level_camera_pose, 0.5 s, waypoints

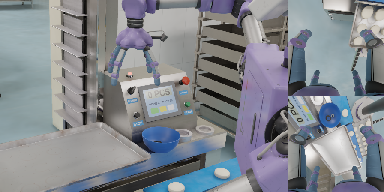R -20 436 1457, 0 100 0, -58 0 -81, 195, tips 0 -110 179, 109 0 179, 0 109 179, -109 0 179. L -372 753 713, 0 100 0, 9 0 100, 195, tips 0 110 179, 110 0 179, 0 -110 179, -110 0 179. Camera 766, 2 33 94, 100 -5 0
R495609614500600500442500419195t500500500i500500500m500500500r500500500 L407688428500600500509500600195t500500500i500500500m500500500r500500500

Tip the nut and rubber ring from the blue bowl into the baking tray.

R497616614505600503448505415172t500514499i486500499m500486499r514500499
